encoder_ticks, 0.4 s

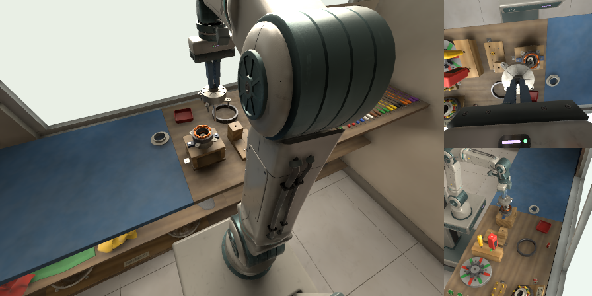R joints 5 0 -3 90 0 90 -8, 445 -54 312, -1 0 -100, 0 100 0, 7. Torso joints 369. Camera -6 119 576, 59 -26 -76, -41 -91 0
2106,2051,2016,3071,2046,3074,1959,7,369

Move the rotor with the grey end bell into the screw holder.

2170,2104,1957,3105,2048,2988,1842,0,369
